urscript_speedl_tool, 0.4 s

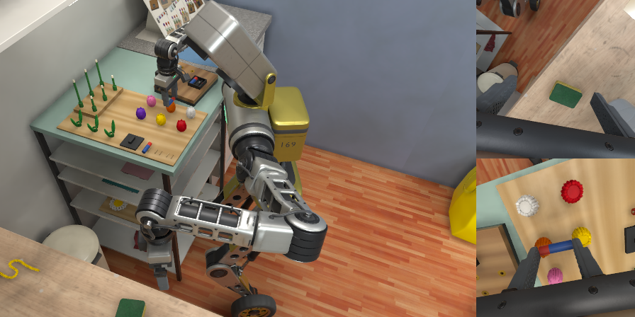R -204 954 1158, 0 100 -1, -41 -1 -91, 49. L -130 847 447, 0 100 0, 11 0 -99, 110. Base. Camera 1056, 4 74 67, 100 -5 0

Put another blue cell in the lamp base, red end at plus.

speedl(in_tool([-0.016, -0.224, 0.002, 0.01, 0.00, 0.04]), a=5) # right
rq_move(165) # right
speedl(in_tool([0.000, 0.000, 0.000, 0.00, 0.00, 0.00]), a=5) # left
rq_move(0) # left
set_base([0.000, 0.000, 0.000])
